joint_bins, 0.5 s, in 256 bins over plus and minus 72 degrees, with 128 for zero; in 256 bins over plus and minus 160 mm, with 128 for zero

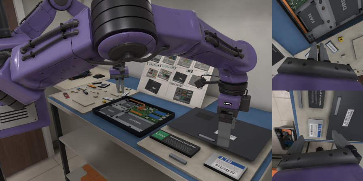R joints 130 50 30 80 97 83 -132, 555 -407 116, 0 0 -100, 87 50 0, 94. L joints 140 -5 3 100 14 -45 80, 514 221 62, 1 0 -100, -90 43 0, 10. Torso joints 699. Base. Camera 94 -742 445, 44 83 -35, 87 -48 -4

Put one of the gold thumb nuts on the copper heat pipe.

128 128 128 128 128 128 128 255 127 115 133 119 139 120 156 0 128 128 128 128
